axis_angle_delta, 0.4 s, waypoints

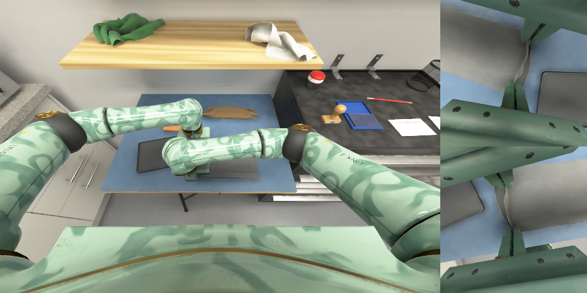R 335 87 857, 16 -4 -99, 3 -100 5, 3. L 430 85 857, -7 -5 -100, -3 100 -5, 2. Base. Head 0 58. Camera 127 0 1381, 53 0 -85, 0 -100 0

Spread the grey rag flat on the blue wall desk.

right position: 0.0 0.0 0.0; gripper: 0.6
left position: -0.2 -0.2 -0.6; rotation: 0.72 -0.70 0.01 2.5; gripper: 0.0
base: 0.0 0.0 0.0
